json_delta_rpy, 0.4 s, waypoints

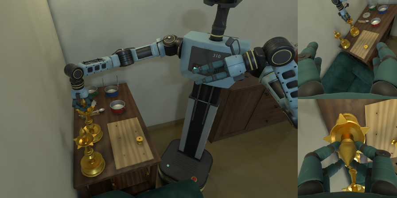R 540 -513 257, 0 0 -100, -63 78 1, 23, tips 19 -19 130, 19 20 131, -19 5 126, -19 -7 126. L 425 49 571, 19 -83 -53, -91 6 -42, 112, tips 19 66 131, 19 -66 131, -19 -66 131, -19 66 131. Base. Camera 980 154 867, -69 -40 -60, -52 86 2

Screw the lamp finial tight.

{"right": {"position": {"x": 2.7, "y": -17.8, "z": 0.0}, "rotation": {"roll": -0.1, "pitch": -0.1, "yaw": -58.8}, "grip": 0.07, "thumb": {"thumb_x": 0.1, "thumb_y": 13.4, "thumb_z": -4.5}, "index": {"index_x": 0.0, "index_y": -23.1, "index_z": -8.9}, "middle": {"middle_x": 0.0, "middle_y": -6.6, "middle_z": -2.3}, "ring": {"ring_x": 0.0, "ring_y": 6.9, "ring_z": -3.1}}, "left": {"position": {"x": -0.1, "y": -0.2, "z": 0.0}, "rotation": {"roll": 0.0, "pitch": -0.1, "yaw": 0.0}}, "base": {"forward": 0.0, "left": 0.2, "turn_left": 0.0}}
